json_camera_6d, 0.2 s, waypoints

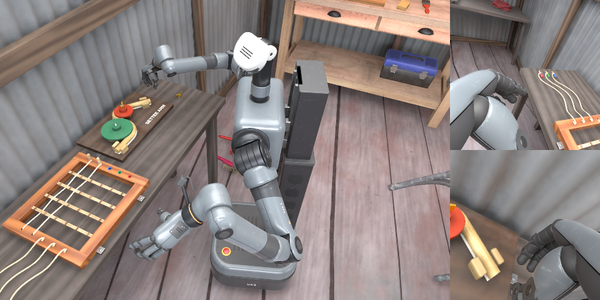R -355 -316 1609, 0 69 72, -77 -46 44, 26, tips 17 25 123, 25 68 125, 6 68 125, -13 40 67. L -209 216 901, -67 13 73, 44 -73 53, 96, tips 17 13 122, 29 -106 123, 6 -107 125, -18 -107 121. Base. Camera 1077, 1 -69 -72
{"right": {"position": [-0.355, -0.316, 1.609], "rotation": [-0.637, 0.555, -0.535, -0.771, -0.457, 0.443], "gripper": 0.026, "thumb": [0.017, 0.025, 0.123], "index": [0.025, 0.068, 0.125], "middle": [0.006, 0.068, 0.125], "ring": [-0.013, 0.040, 0.067]}, "left": {"position": [-0.209, 0.216, 0.901], "rotation": [-0.604, -0.674, -0.426, 0.439, -0.727, 0.528], "gripper": 0.096, "thumb": [0.017, 0.013, 0.122], "index": [0.029, -0.106, 0.123], "middle": [0.006, -0.107, 0.125], "ring": [-0.018, -0.107, 0.121]}, "base": [0.000, 0.000, 0.000]}

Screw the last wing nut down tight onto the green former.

{"right": {"position": [-0.311, -0.342, 1.633], "rotation": [-0.621, 0.566, -0.543, -0.784, -0.445, 0.432], "gripper": 0.026, "thumb": [0.017, 0.025, 0.123], "index": [0.025, 0.068, 0.125], "middle": [0.006, 0.068, 0.125], "ring": [-0.013, 0.040, 0.067]}, "left": {"position": [-0.208, 0.216, 0.901], "rotation": [-0.604, -0.674, -0.426, 0.438, -0.727, 0.529], "gripper": 0.096, "thumb": [0.017, 0.013, 0.122], "index": [0.029, -0.106, 0.124], "middle": [0.006, -0.107, 0.125], "ring": [-0.018, -0.107, 0.121]}, "base": [0.000, 0.000, -0.001]}
